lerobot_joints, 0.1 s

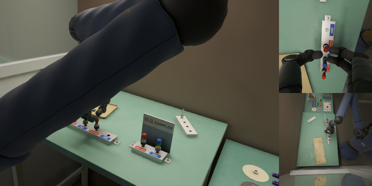R joints 24 131 -14 134 -71 36 -8, 380 -567 75, 1 0 -100, -69 72 -1, 14, tips 0 -19 159, 15 17 160, -15 17 160. Torso joints 432. Base. Camera -394 -479 501, 88 -30 -37, -28 -95 9
{"j1.pos": 24.1, "j2.pos": 131.5, "j3.pos": -14.5, "j4.pos": 133.9, "j5.pos": -71.4, "j6.pos": 35.7, "j7.pos": -8.1, "grip.pos": 9, "thumb_x.pos": 0.0, "thumb_y.pos": -19.0, "thumb_z.pos": 158.5, "index_x.pos": 15.2, "index_y.pos": 17.2, "index_z.pos": 160.3, "middle_x.pos": -15.2, "middle_y.pos": 17.0, "middle_z.pos": 160.2, "t1.pos": 432.2, "forward.pos": 0.0, "left.pos": 0.0, "turn_left.pos": 0.0}

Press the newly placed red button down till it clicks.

{"j1.pos": 24.1, "j2.pos": 131.6, "j3.pos": -14.3, "j4.pos": 133.7, "j5.pos": -71.5, "j6.pos": 36.0, "j7.pos": -8.4, "grip.pos": 9, "thumb_x.pos": 0.0, "thumb_y.pos": -19.7, "thumb_z.pos": 158.5, "index_x.pos": 15.2, "index_y.pos": 16.7, "index_z.pos": 160.2, "middle_x.pos": -15.2, "middle_y.pos": 16.8, "middle_z.pos": 160.3, "t1.pos": 432.1, "forward.pos": 0.0, "left.pos": 0.0, "turn_left.pos": 0.0}
